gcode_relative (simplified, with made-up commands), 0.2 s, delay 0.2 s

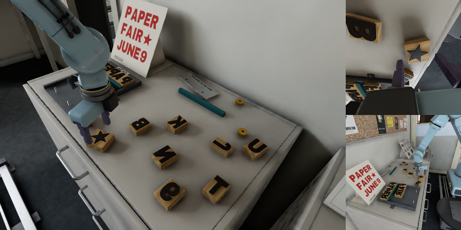R 462 132 50, 0 0 -100, -92 -38 0, 61. Base. Camera 305 -266 434, 53 52 -67, 71 -70 2

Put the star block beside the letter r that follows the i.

G91 G1 X0.1 Y-0.4 Z0.0 A0.2 B0.0 C0.1 S60.8
